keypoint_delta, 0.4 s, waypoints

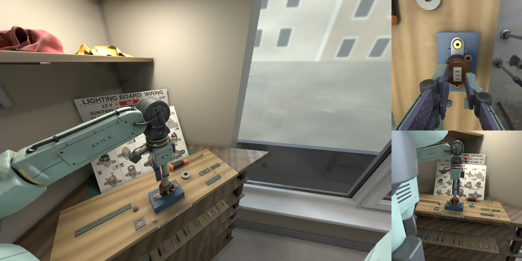R -112 359 327, 0 100 0, 58 0 -82, 21. Base. Camera 484, 0 47 88, 100 0 0

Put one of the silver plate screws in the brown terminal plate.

R626498559513501515486501485 B500500500
